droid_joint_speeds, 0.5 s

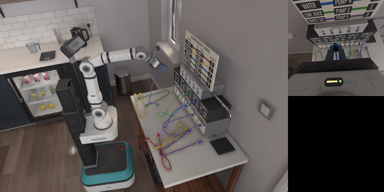R joints 6 -6 91 16 49 -21, 584 -11 1244, 74 13 -66, 16 -99 -1, 15. Torso joints 347. Base. Camera 334 -1244 1997, 6 78 -63, 99 -12 -6

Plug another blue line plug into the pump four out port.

[0.39, 0.14, 0.24, 0.37, -0.09, -0.61, 1.00, 0.000, 0.000, 0.000, 0.000]
